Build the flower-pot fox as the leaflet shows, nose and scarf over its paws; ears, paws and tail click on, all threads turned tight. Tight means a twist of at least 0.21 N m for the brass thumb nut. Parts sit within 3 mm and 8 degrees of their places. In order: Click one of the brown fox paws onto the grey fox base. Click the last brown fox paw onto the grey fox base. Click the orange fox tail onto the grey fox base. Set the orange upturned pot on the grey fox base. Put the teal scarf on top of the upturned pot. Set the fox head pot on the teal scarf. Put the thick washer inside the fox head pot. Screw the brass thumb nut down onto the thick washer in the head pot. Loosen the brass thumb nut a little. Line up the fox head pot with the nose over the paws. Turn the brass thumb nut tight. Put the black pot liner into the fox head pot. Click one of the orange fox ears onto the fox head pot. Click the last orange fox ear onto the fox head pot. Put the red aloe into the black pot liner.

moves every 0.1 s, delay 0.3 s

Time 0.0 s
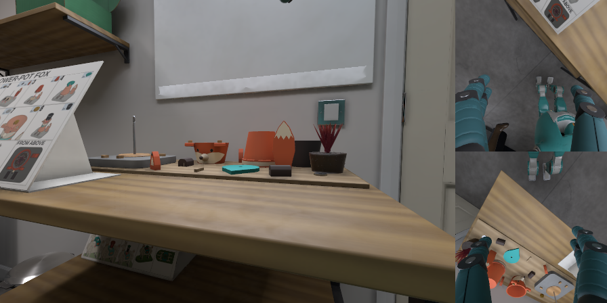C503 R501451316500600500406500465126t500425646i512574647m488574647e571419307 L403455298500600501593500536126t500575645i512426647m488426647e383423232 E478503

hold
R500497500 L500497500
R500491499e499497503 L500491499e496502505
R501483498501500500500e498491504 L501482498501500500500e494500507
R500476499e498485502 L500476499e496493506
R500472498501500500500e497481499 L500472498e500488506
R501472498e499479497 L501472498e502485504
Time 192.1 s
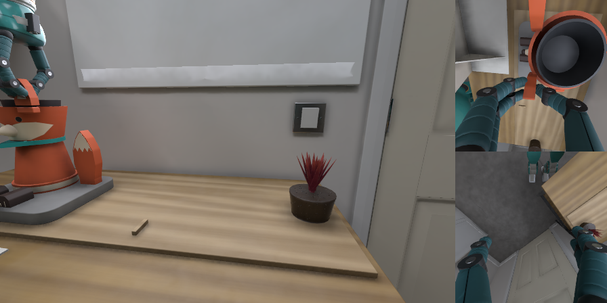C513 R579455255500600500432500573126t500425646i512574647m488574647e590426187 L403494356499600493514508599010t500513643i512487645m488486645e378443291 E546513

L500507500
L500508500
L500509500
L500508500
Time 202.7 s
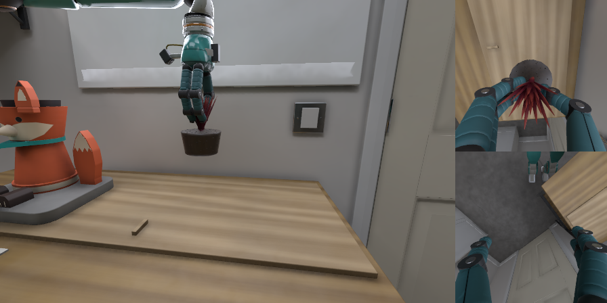C513 R579455255500600500432500573126t500425646i512574647m488574647e590426187 L481503364501600500519500598020t500520645i512483646m488483646e415456330 E546513

L448476515500468500500
L448477515500468500500
L448477515500468501500
L448476514500468501500
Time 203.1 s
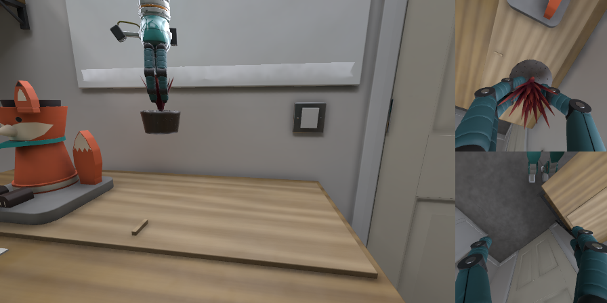C513 R579455255500600500432500573126t500425646i512574647m488574647e590426187 L458493371500600500469500595020t500520645i512483646m488483646e404451323 E546513

L447476511501468501500
L446476507500468501500
L446478502500467500500
L446480497500467500500
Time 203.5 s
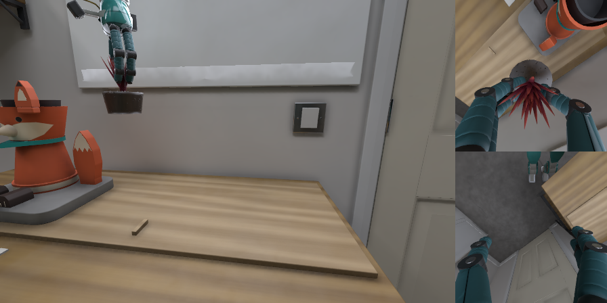C513 R579455255500600500432500573126t500425646i512574647m488574647e590426187 L435483377500600500428500570020t500520645i512483646m488483646e398449317 E546513

L445487491500468501500
L446494486500470501500
L453498485501474501500e480495477
L463499486501478501500
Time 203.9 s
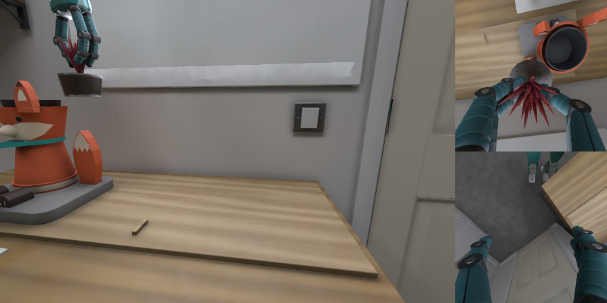C513 R579455255500600500432500573126t500425646i512574647m488574647e590426187 L414475377501600500405501533020t500520645i512483646m488483646e394447313 E546513

L475501490500485501500
L485503494499491501500
L494502498500496500500
L498500499
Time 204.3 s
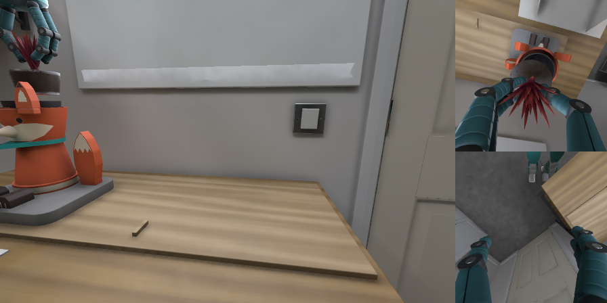C513 R579455255500600500432500573126t500425646i512574647m488574647e589427187 L394476371500600500400500494020t500520645i512483646m488483646e385445303 E546513

hold
hold
L500505502
L500512504
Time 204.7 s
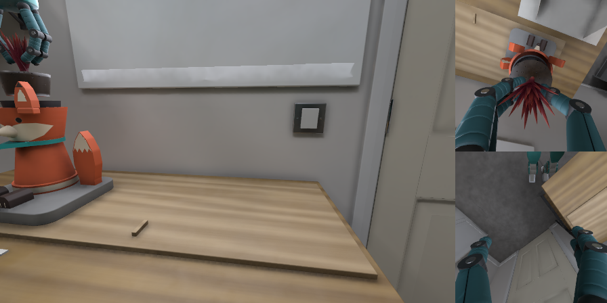C513 R579455255500600500432500573126t500425646i512574647m488574647e589426187 L392476370500600500400500490020t500520645i512483646m488483646e384444301 E546513

L500517503
L500518501
L500518500
L500517499
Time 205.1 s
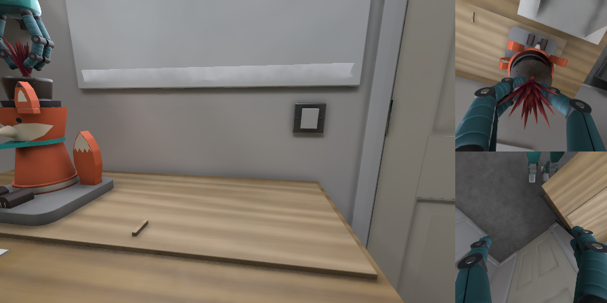C513 R579455255500600500432500573126t500425646i512574647m488574647e589426187 L392481372500600500400500490020t500520645i512483646m488483646e383445301 E546513

L500514499
L500511500
L500508500
L500505500
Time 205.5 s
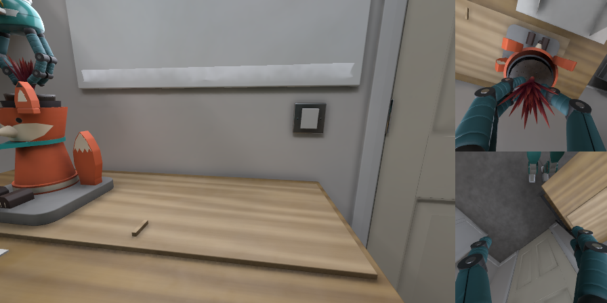C513 R579455255500600500432500573126t500425646i512574647m488574647e589426187 L392489371500600500400500490020t500520645i512483646m488483646e382444299 E546513

L500502500
hold
hold
L500500500t500492497i500506498m500506498
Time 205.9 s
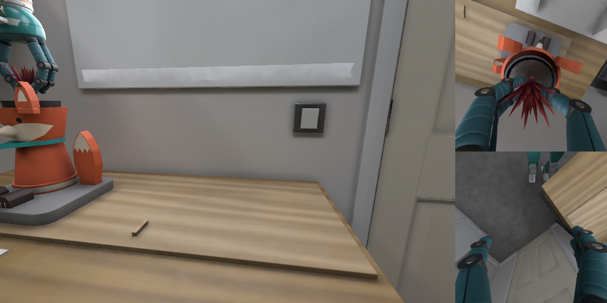C513 R579455255500600500432500573126t500425646i512574647m488574647e589426187 L392491372500600500400500490020t500520645i512483646m488483646e382445299 E546513

Lt500497499i500502499m500502499
Lt500501500i500499500m500499500
Lt500502500i500498500m500498500
Lt500503500i500497500m500497500
Lt500504500i500496500m500496500
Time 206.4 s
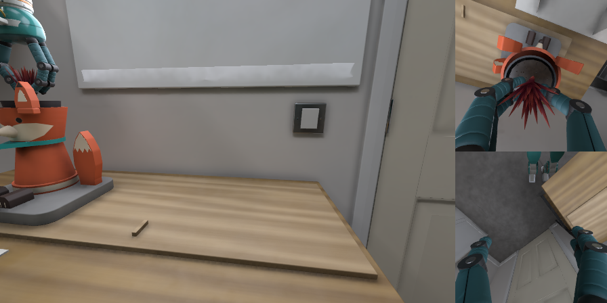C513 R579455255500600500432500573126t500425646i512574647m488574647e589426187 L392491372500600500400500490024t500522645i512482646m488481646e382445299 E546513

Lt500512500i500486500m500487500
Lt500515500i500482500m500483500
hold
Lm500491500
hold
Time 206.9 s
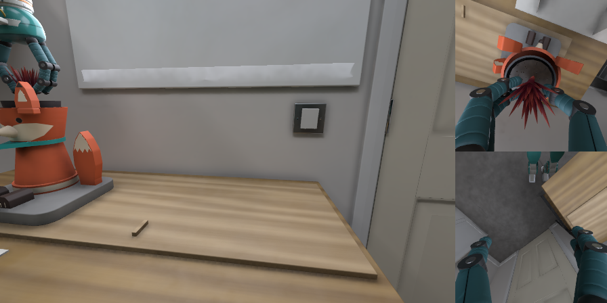C513 R579455255500600500432500573126t500425646i512574647m488574647e589426187 L392491372500600500400500490044t500532646i512471647m488471646e382445299 E546513

hold
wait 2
L500496500t500508500i500492500m500492500
L500491500t500513500i500487500m500487500
L500489500
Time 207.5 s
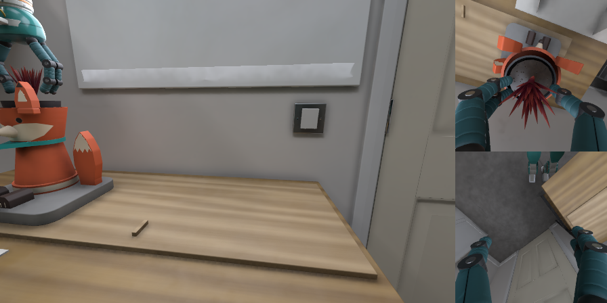C513 R579455255500600500432500573126t500425646i512574647m488574647e589426187 L392491372500600500400500490059t500539645i512462646m488462646e382445299 E546513

L500489500
L500490500
L500490500
L500490500
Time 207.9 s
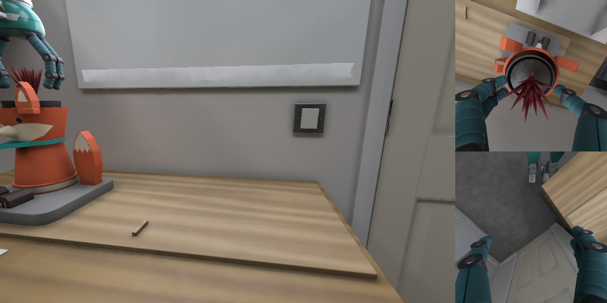C513 R579455255500600500432500573126t500425646i512574647m488574647e589426187 L392488372500600500400500490080t500549645i512452647m488452647e382444299 E546513

L501490500
L501490500e502503504
L502489500
L505488499
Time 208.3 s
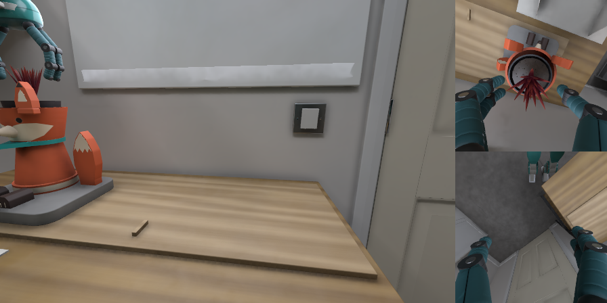C513 R579455255500600500432500573126t500425646i512574647m488574647e589426187 L392483372500600500400500490085t500551645i512450646m488450646e383444300 E546513

L510488498
L521491498
L532494497
L538496496
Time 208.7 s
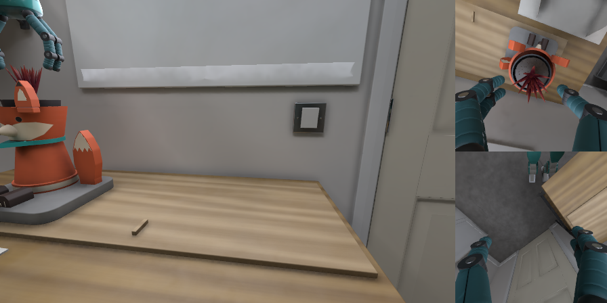C513 R579455255500600500432500573126t500425646i512574647m488574647e589426187 L394478371500600500400500490085t500551645i512450646m488450646e384444302 E546513

L541498495
L542501495
L542503495
L541506496
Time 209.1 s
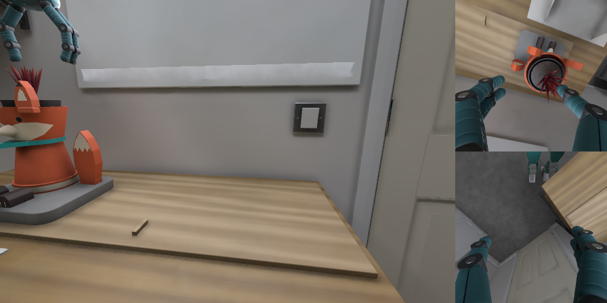C513 R579455255500600500432500573126t500425646i512574647m488574647e589426187 L406475370500600500400500490085t500551645i512450646m488450646e385444304 E546513

L540508496
L540510495
L538509495
L530507497
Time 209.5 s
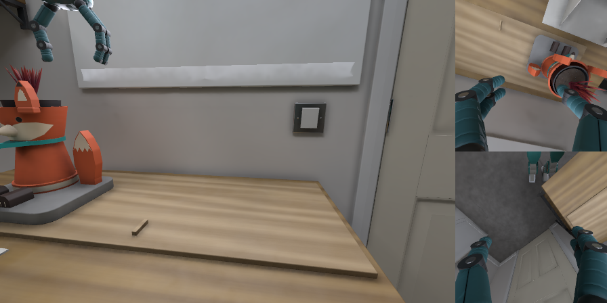C513 R579455255500600500432500573126t500425646i512574647m488574647e589426187 L424476367499600500400499490085t500551645i512450646m488450646e389445308 E546513

L522505498
L511503499
hold
hold
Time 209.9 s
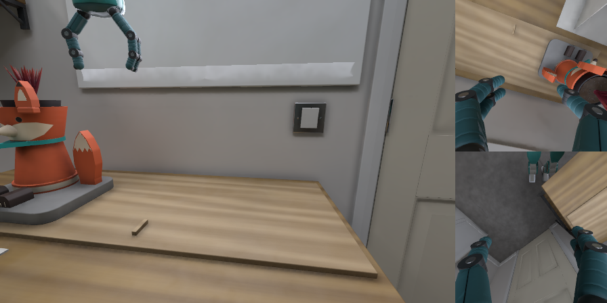C513 R579455255500600500432500573126t500425646i512574647m488574647e589426187 L441480365500600500400500490085t500551645i512450646m488450646e394447314 E546513

hold
L500500500
hold
hold
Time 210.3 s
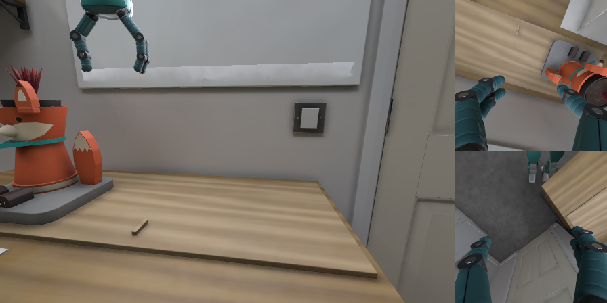C513 R579455255500600500432500573126t500425646i512574647m488574647e589426187 L442481365500600500400500490085t500551645i512450646m488450646e394447314 E546513

hold
hold
hold
hold
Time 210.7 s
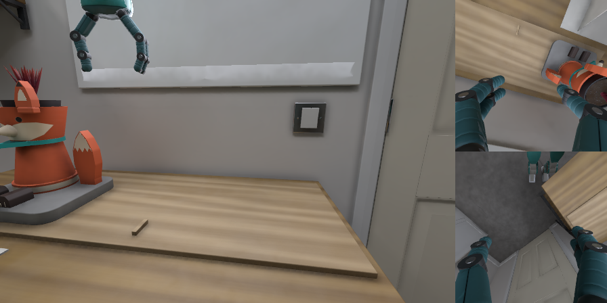C513 R579455255500600500432500573126t500425646i512574647m488574647e589426187 L442481365500600500400500490085t500551645i512450646m488450646e394447314 E546513

hold
hold
hold
hold
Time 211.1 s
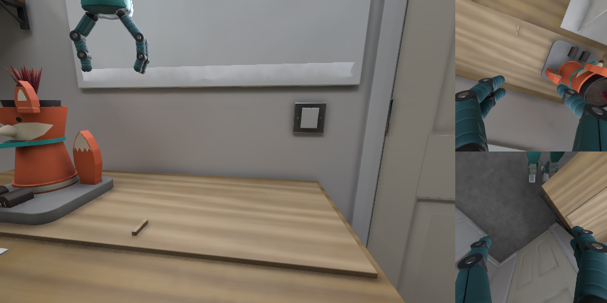C513 R579455255500600500432500573126t500425646i512574647m488574647e589426187 L442481365500600500400500490085t500551645i512450646m488450646e394447314 E546513

done
